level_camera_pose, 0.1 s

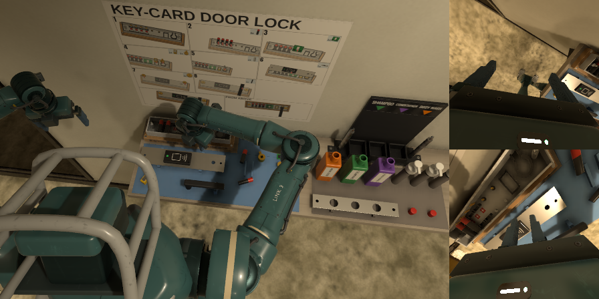R -85 957 490, 2 100 5, 81 1 -58, 24. L -480 874 515, -1 100 9, 99 0 14, 110. Base. Camera 1034, 0 90 44, 100 0 0
R479739372502600505581501442024 L380718379499600509599500514110 B500500500

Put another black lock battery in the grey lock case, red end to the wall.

R492742363502600501565500424024
